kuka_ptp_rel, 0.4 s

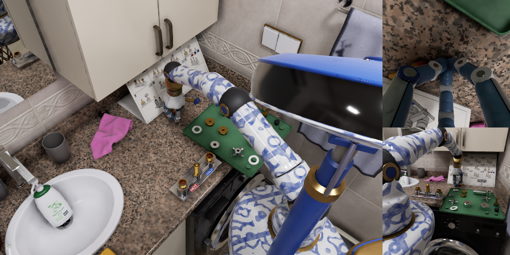R joints -22 64 2 48 -2 67 -101, 645 242 20, 0 0 -100, -56 83 0, 0, tips 0 -6 147, 5 4 148, -8 4 147. Torso joints 570. Base. Camera -260 428 1071, 61 -17 -77, -26 -97 1

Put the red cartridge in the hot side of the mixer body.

PTP_REL {A1 1.54, A2 -5.35, A3 1.31, A4 6.42, A5 -0.50, A6 -5.61, A7 -4.13}
GRIP(17.9)
SET_thumb({thumb_x 0.0, thumb_y -17.7, thumb_z 1.7})
SET_index({index_x 16.7, index_y 10.7, index_z 2.2})
SET_middle({middle_x -12.7, middle_y 7.3, middle_z 1.9})
